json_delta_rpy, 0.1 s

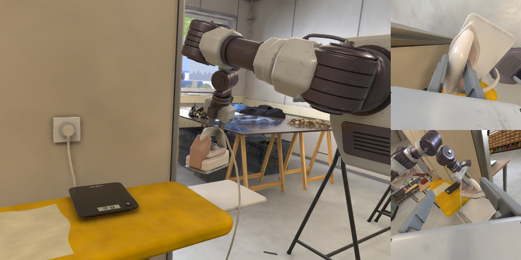R 453 -196 346, 54 84 -7, 82 -54 -19, 104. L 647 24 179, 32 -12 -94, -93 -24 -29, 31. Camera -233 689 398, 82 -54 -18, -54 -84 6

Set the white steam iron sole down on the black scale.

{"right": {"position": {"x": 0.4, "y": 0.7, "z": 0.0}}, "left": {"position": {"x": 2.4, "y": 24.3, "z": 0.1}, "rotation": {"roll": 0.0, "pitch": 0.0, "yaw": 2.1}, "grip": 0.00}}
